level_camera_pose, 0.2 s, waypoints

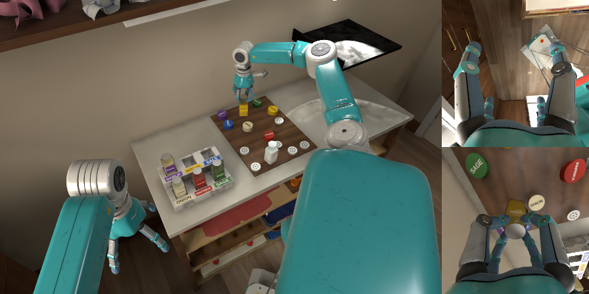R 61 762 953, 1 100 0, -57 1 -82, 27, tips 0 -20 122, 20 0 122, 0 20 122, -21 0 123. L -213 571 255, 0 100 0, 36 0 93, 126, tips 0 73 123, 73 0 123, 0 -73 123, -73 0 123. Base. Camera 1659, -4 75 66, 100 5 0
R515690488501600500443501418027t500500500i500500500m500500500r500500500 L447643314500600500536500593126t500500500i500500500m500500500r500500500 B500500500

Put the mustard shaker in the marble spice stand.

R506685476501600500448501415012t500523486i468500479m500469480r532500479
